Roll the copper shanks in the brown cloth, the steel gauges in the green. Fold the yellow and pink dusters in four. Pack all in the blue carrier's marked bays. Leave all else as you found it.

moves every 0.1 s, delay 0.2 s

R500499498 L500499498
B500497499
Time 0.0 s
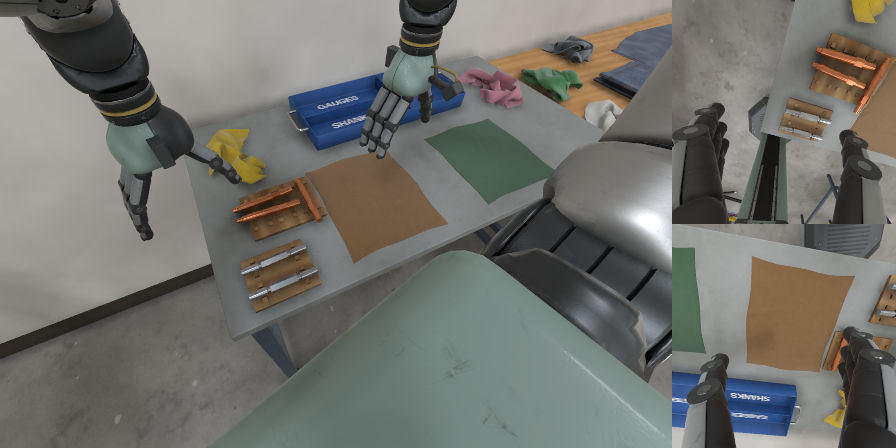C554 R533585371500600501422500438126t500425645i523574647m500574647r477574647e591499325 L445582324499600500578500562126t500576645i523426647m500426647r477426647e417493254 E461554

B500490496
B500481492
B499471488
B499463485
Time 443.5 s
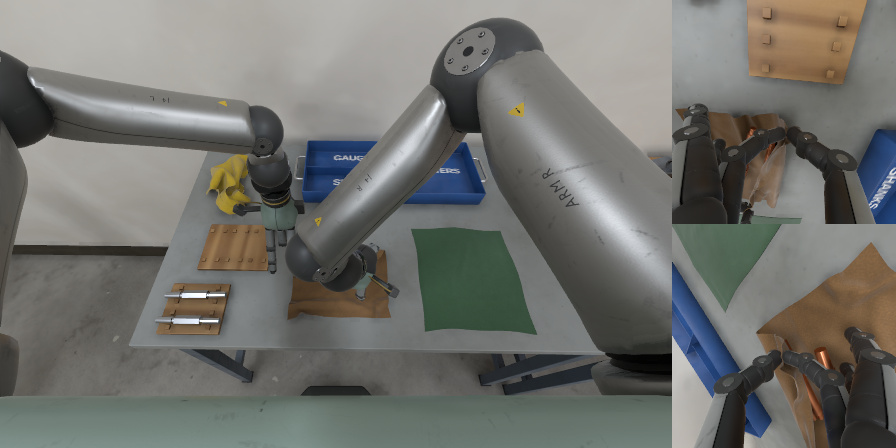C555 R521653330530584545453554431000t500489645i523575646m500505645r477575646e538536319 L472647347500600500500500600000t500512644i523412640m500495644r477422645e414540318 E500554

hold
R503498500498497500500 L502499498
R505494502496494502500
R507489505494491503500 L504498497
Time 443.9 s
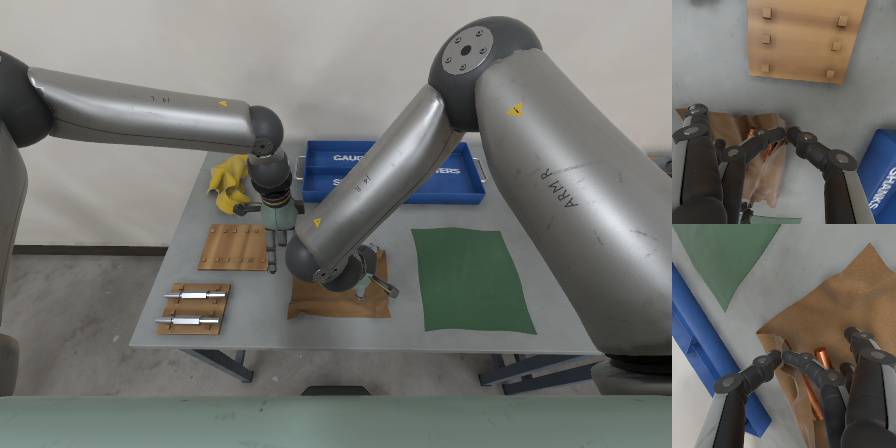C555 R521653330530584545453554430000t500489645i523575646m500505645r477575646e538536319 L472647347500600500500500600000t500512644i523412640m500495644r477422645e414540318 E500554

R509486507492488504500 L505498497
R509487507491487504500 L504499497
R509490507491488504500e552491500 L504499497
R508492508490489503500e552499499 L503499497500501500500
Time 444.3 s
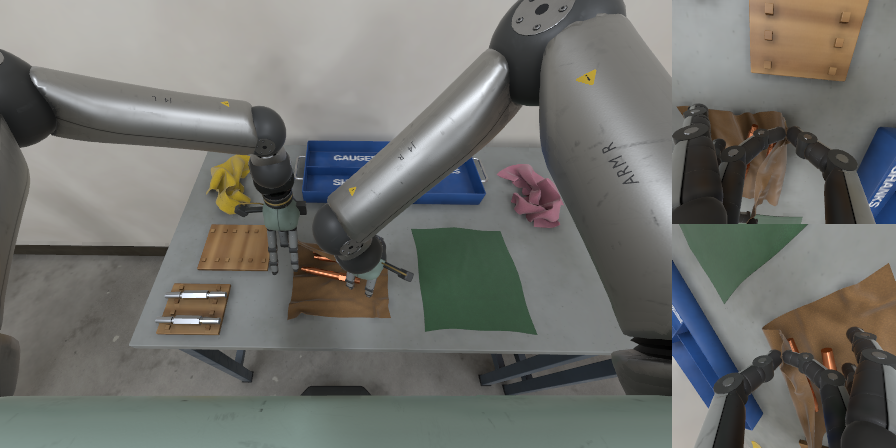C555 R523648332520590540462544419000t500489645i523577645m500505645r477577645e551529320 L473647346500600500500500600000t500512644i523412640m500495644r477422645e414540318 E500554

R509493508489490503500e548502497 L503499497
R509493508489490503500e543503495
R509494509489490503500e539509495 L502500497
R508495508490490502500e531507495 L502500497
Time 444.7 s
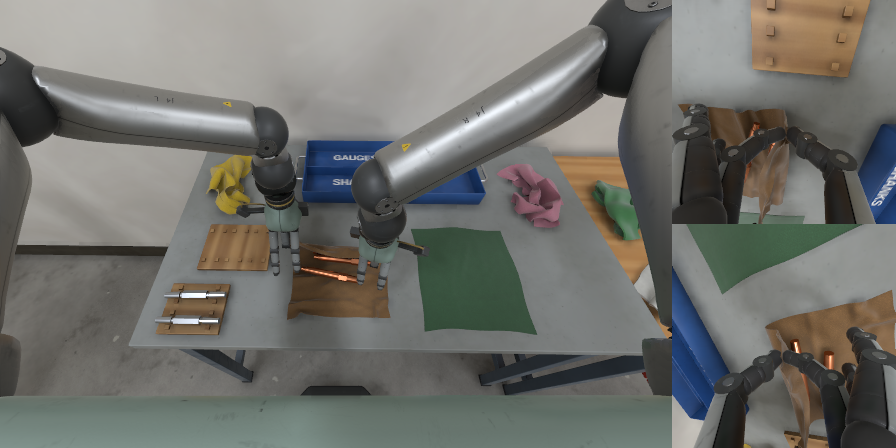C555 R527645336510596528475529408000t500490645i523577645m500505645r477577645e571527319 L474646345500600500501500600000t500512644i523412640m500495644r477422645e415540318 E500554

R508495509490491502500e521502495 L502500498
R507496511491492502500e513500496 L502500498
R506497512492492502500
R504498513492494502500 L501499500
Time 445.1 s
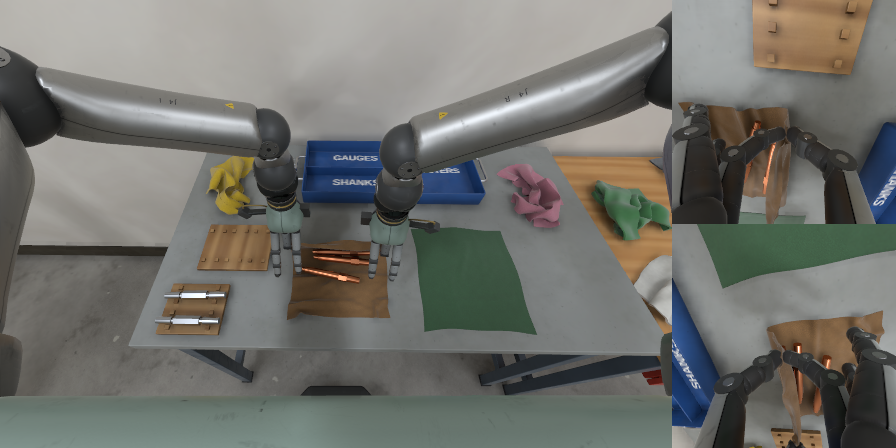C555 R530643340503599513488514402000t500490645i523577645m500505645r477577645e585528317 L475647345500600500501500600000t500512644i523412640m500495644r477422645e415540318 E500554

R503500515493496501500 L501500502499500500500
R502502518493497500500 L501501507498500500500
R501503521493498500500 L500502513497500500500
R500504524494499500500 L500503518496500500500
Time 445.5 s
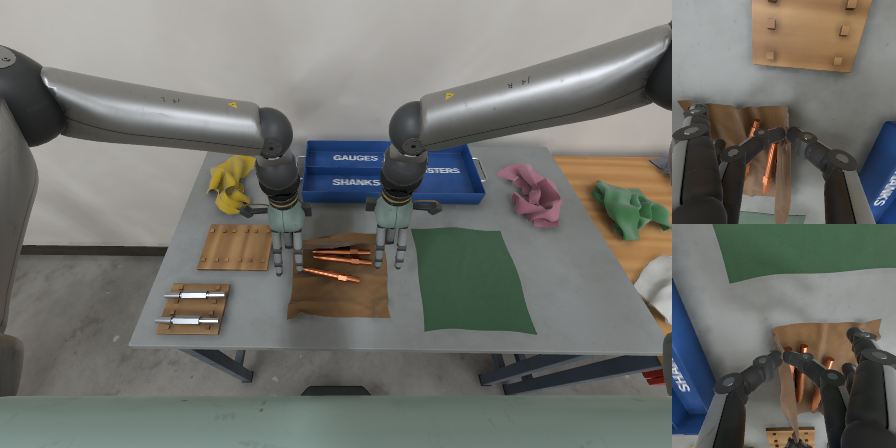C555 R532643347500600502496502400000t500490645i523577645m500505645r477577645e587529316 L475647346500600499501501600000t500512644i523412640m500495644r477422645e416540319 E500554

R501506525495499500500 L501504520496500500500
R501507523497499500500e485517507 L501505520496500500500
R500508520498499500500e486518506 L500506517
R501513518 L500508516
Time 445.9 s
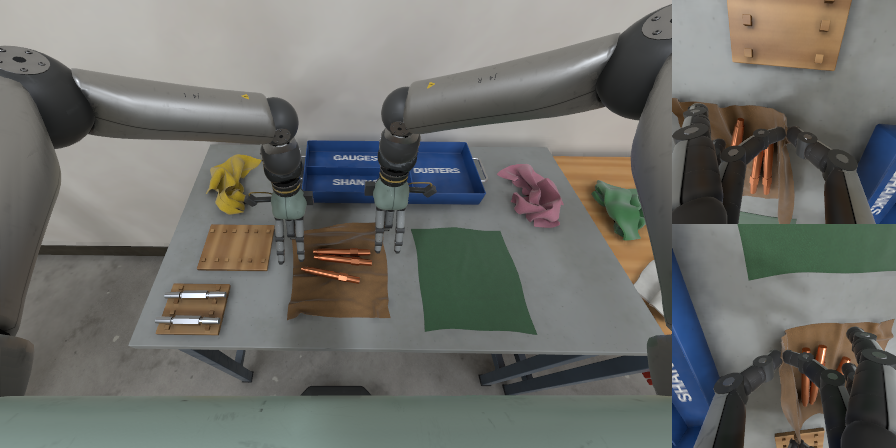C555 R533645357500600493499493400000t500490645i523577645m500505645r477577645e580533319 L476649353500600493501507600000t500512644i523412640m500495644r477422645e422542320 E500554

R501517517 L500512515
R500520516e484525505 L500516514
R500522515e485528505 L500517513
R500518510 L500514510
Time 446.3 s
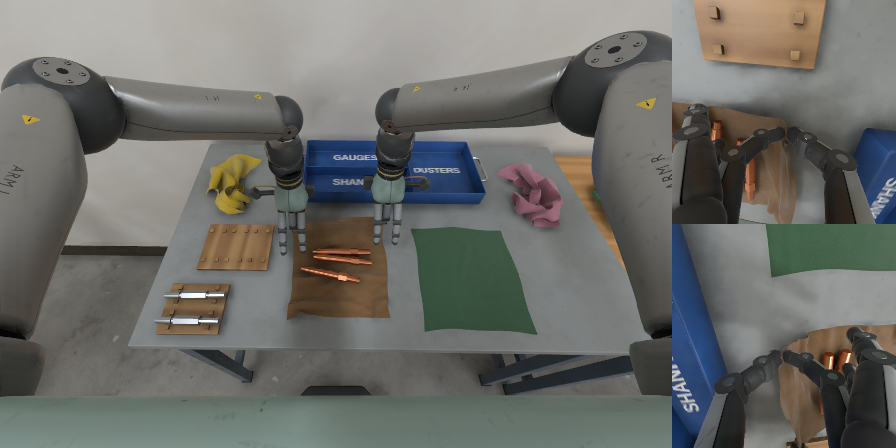C555 R533651366500600491499491400000t500490645i523577645m500505645r477577645e574540321 L476653361500600491501509600000t500512644i523412640m500495644r477422645e428546322 E500554

R500512506 L500510505
R500505502 L500503502
Lm500516492
hold
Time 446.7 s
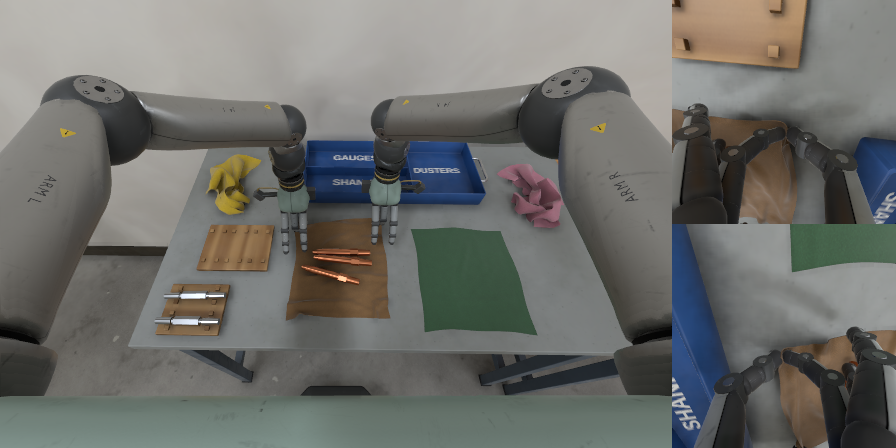C555 R533659370500600491499491400000t500490645i523577645m500505645r477577645e569548322 L476659365500600491501509600000t500512644i523412640m500495644r477422645e432551322 E500554

R500499499
Lt500488495m500514493
R500500499 L500500499t500490496m500512495
Lm500510495
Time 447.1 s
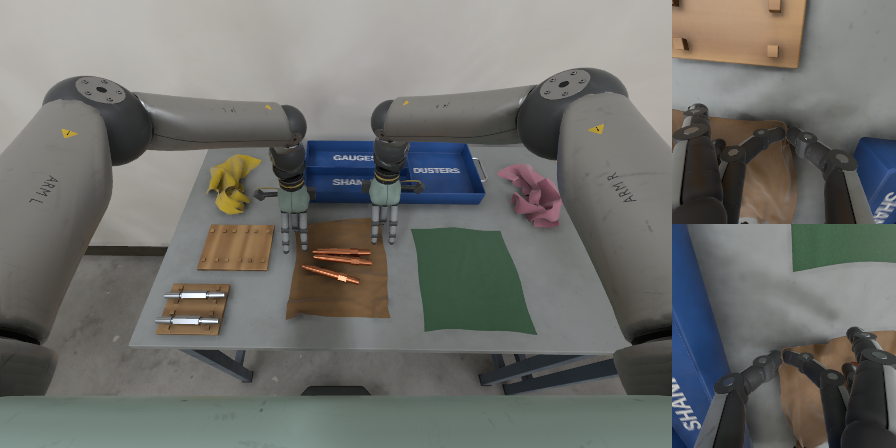C555 R533659370500600492499492400000t500490645i523577645m500505645r477577645e569549322 L476659365500600492501508600000t500512644i523412640m500495644r477422645e433551322 E500554

L499500499t500493497i500496497m500506497r500494497
L499500499t500499500i500494495m500499501r500486492
L499500499500499501500t500505501i500488490m500491503r500479487
R500499499 L499500499t500503501i500488490m500492503r500485491
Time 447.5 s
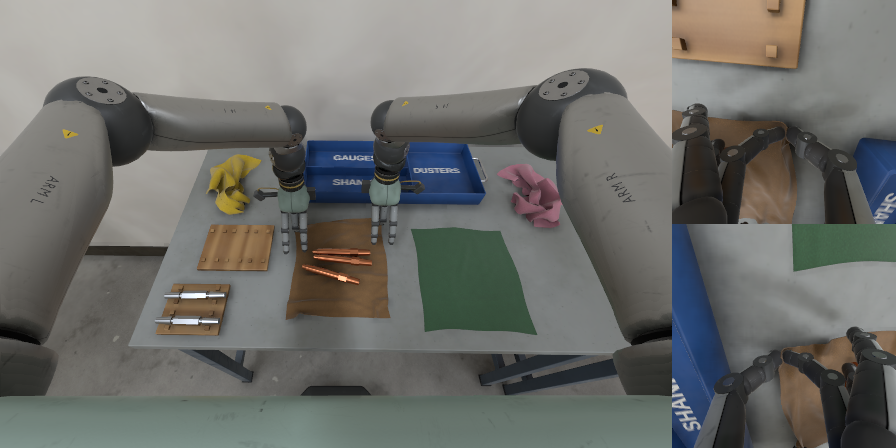C555 R533659370500600491499491400000t500490645i523577645m500505645r477577645e569549322 L476660365500600492501508600000t500512644i523410639m500494644r477420644e433551322 E500554

Lt500507501i500491493m500490502r500490493
R500499499500500501500 Lt500502500m500497500r500494495
R500498499500500503500 L500495498t500504500m500496500
R500498498500500505500 L500489497t500501500m500500499
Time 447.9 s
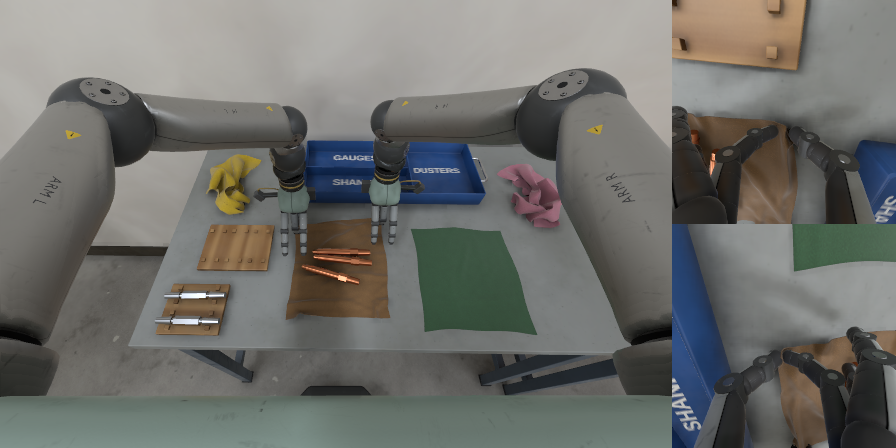C555 R533659371500600491499491400000t500490645i523577645m500505645r477577645e569549322 L476660366499600491500509600014t500516645i523397629m500485647r477401632e433551322 E500554

R501499498500500507500 L500483496t500504500m500496500r500496496
R502499498500500508500 L500480494t500502500m500499500
R502499498500500508500 L502482492500501500500t500505500m500496500
R500499499500500508500m500480490 L503487488t500502500m500499500r500497498
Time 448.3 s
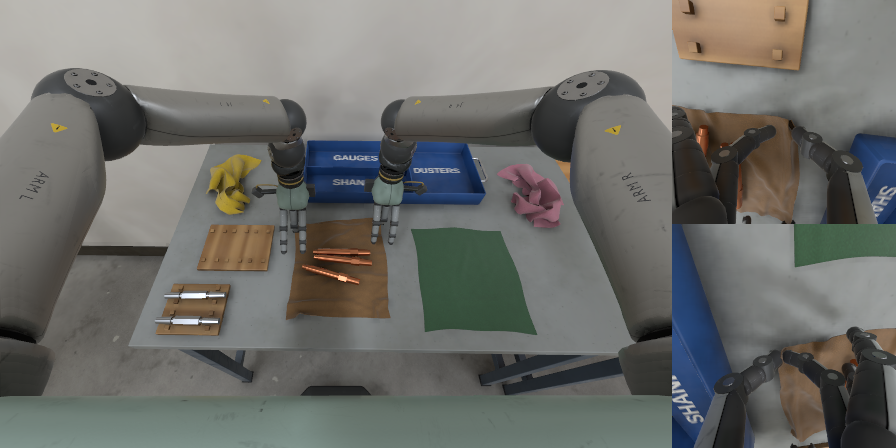C555 R533659371492599491500491400000t500490645i523577645m500505645r477577645e574549322 L476655365499600492500508600019t500519645i523397629m500482646r477400632e432549322 E500554

R501499499500500508500 L507489483501502500500t500504500m500496500
R500499499500500509500 L511489478502504499500t500501500m500498500r500497497
R500499498500500509500 L514490474503505499500t500504500m500495500
R501499498500500508500m500480489 L516491472503505500500t500501500m500499500r500499499e499490499
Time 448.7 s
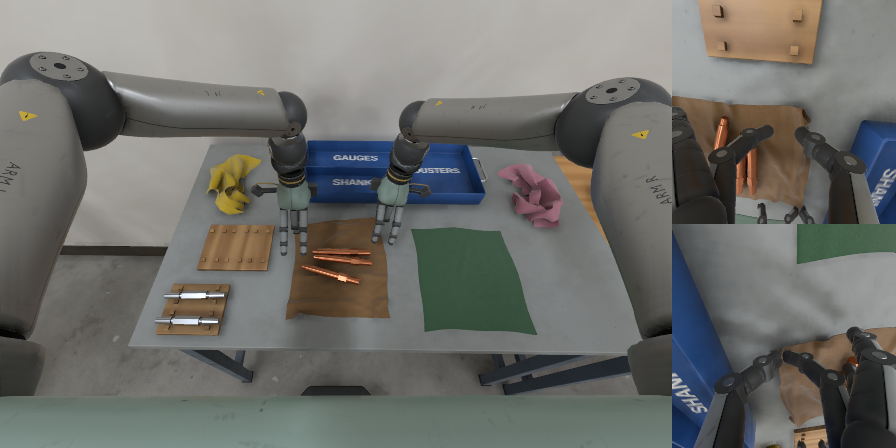C555 R533659371480598491501491400000t500490645i523577645m500505645r477577645e581550320 L478649359499600493503507600025t500522645i523397629m500480647r477399630e428544322 E500554

R501499499500500507500 L516492473503505500500t500504500m500496500
R501498499500500506500 L515493476503505500500t500502500m500499500
R501498499500500504500 L511495482502504500500t500505500m500496500
R500499499500500503500 L506497488501503500500t500507500m500493500
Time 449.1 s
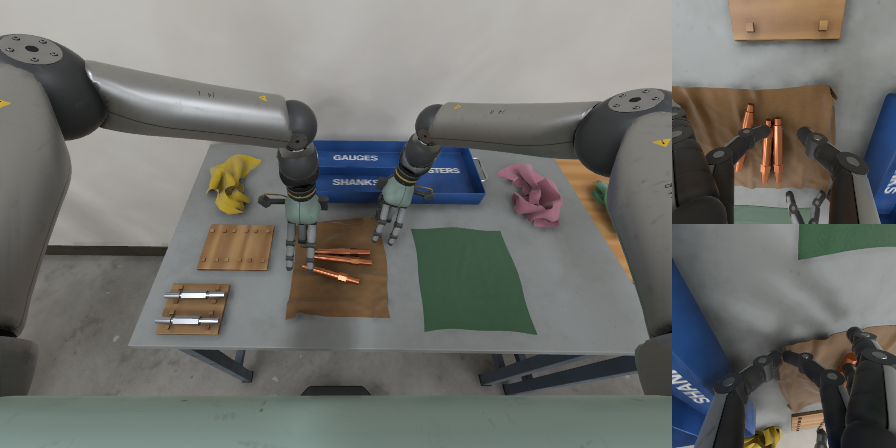C555 R533659371469595491502491400000t500490645i523577645m500505645r477577645e587552319 L485646348500600498511502599031t500525645i523397629m500476647r477397629e426540321 E500554

R499500499 L502498493t500510500m500490500
L500499497t500511500m500489500
Lt500509500m500492500
hold
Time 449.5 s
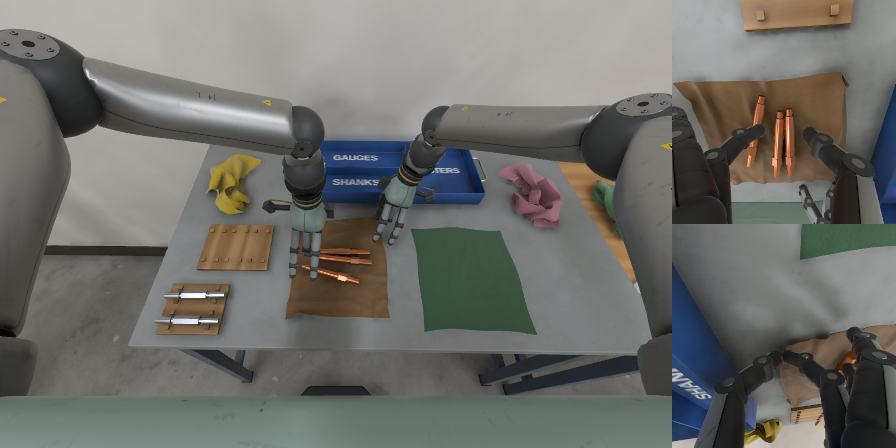C555 R533659371466593491502492400000t500490645i523577645m500505646r477577645e590553318 L487645344499600500515500599046t500532645i523397629m500469647r477397629e427539321 E500554

hold
hold
L500499499
R499499498
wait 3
